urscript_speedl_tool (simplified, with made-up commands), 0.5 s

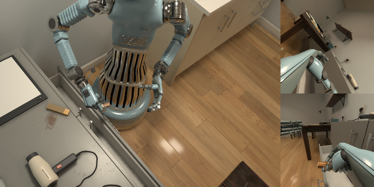R 7 1372 761, 60 77 21, 31 1 -95, 0, tips 17 72 127, 16 104 127, 7 69 67, -10 65 58, -22 62 51. L 220 1220 746, -91 -12 -40, -39 -10 91, 108, tips 16 -23 126, 25 -155 127, 7 -155 127, -11 -156 122, -28 -156 103. Camera 1709, 13 84 53, 99 -16 0

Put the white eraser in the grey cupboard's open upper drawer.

right: speedl(in_tool([-0.056, 0.002, 0.068, 0.00, 0.00, 0.00]), a=5)
right: rq_move(254)
right: set_thumb([0.002, 0.000, 0.001])
right: set_index([0.000, 0.000, 0.000])
right: set_middle([0.000, 0.000, 0.000])
right: set_ring([0.000, 0.000, 0.000])
right: set_little([0.000, 0.000, 0.000])
left: speedl(in_tool([-0.086, -0.009, -0.010, 0.00, 0.00, 0.00]), a=5)
left: rq_move(0)
left: set_thumb([0.000, 0.000, 0.000])
left: set_index([0.000, 0.000, 0.000])
left: set_middle([0.000, 0.000, 0.000])
left: set_ring([0.000, 0.000, 0.000])
left: set_little([0.000, 0.000, 0.000])
